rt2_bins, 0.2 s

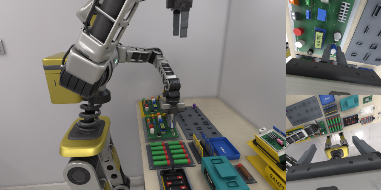R 339 -37 497, 0 0 -100, 0 -100 0, 110. L 355 126 52, 0 0 -100, 100 5 0, 18. Base. Camera 197 -693 523, 2 94 -35, 100 -3 -3

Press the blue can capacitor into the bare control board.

0 128 128 128 128 128 128 0 129 128 125 128 128 128 255 128 128 128
